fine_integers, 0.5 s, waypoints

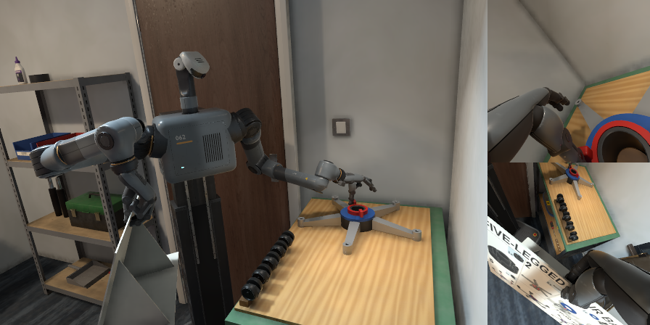R 481 -292 1184, -11 -49 -87, 18 85 -50, 0, tips 17 40 123, 24 53 125, 6 53 124, -14 43 56. L 227 658 932, 1 34 -94, -5 -94 -34, 96, tips 16 14 121, 29 -107 123, 6 -107 124, -13 -40 67. Base. Camera 1372 -295 1545, -90 33 -28, 37 92 -10
48116,-29151,118400,-3188,-29652,7924,0,1726,3973,12341,2398,5266,12451,560,5283,12410,-1359,4321,5631,22656,65783,93188,-27927,743,-51,9600,1606,1431,12087,2912,-10652,12309,560,-10675,12444,-1308,-4005,6677,0,0,0

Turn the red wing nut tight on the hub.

48105,-29110,118521,-3190,-29639,7976,0,2567,7877,10036,2201,2603,10870,560,3798,11528,-1351,4329,5633,29523,69866,93150,-27899,728,-59,9600,1606,1231,12087,2921,-10655,12307,560,-10694,12441,-1319,-4015,6631,10,2,2
